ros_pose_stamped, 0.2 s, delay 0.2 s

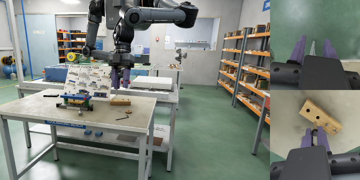R 87 -28 139, 1 0 -100, -98 18 -1, 14. L 546 337 301, 29 11 -95, 11 -99 -8, 42. Base. Camera 1094 741 463, -83 -50 -26, -52 85 2
right_pose: {position: {x: 0.0870, y: -0.0276, z: 0.1392}, orientation: {x: -0.639, y: 0.769, z: -0.002, w: 0.003}}
right_gripper: {position: 0.0142}
left_pose: {position: {x: 0.5457, y: 0.3375, z: 0.3010}, orientation: {x: -0.986, y: -0.050, z: -0.152, w: 0.048}}
left_gripper: {position: 0.0418}
base: {forward: 0.0000, left: 0.0000, turn_left: 0.000}

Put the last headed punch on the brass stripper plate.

right_pose: {position: {x: 0.1556, y: -0.0838, z: 0.1674}, orientation: {x: -0.638, y: 0.770, z: -0.003, w: 0.000}}
right_gripper: {position: 0.0002}
left_pose: {position: {x: 0.5458, y: 0.3370, z: 0.3010}, orientation: {x: -0.986, y: -0.050, z: -0.152, w: 0.048}}
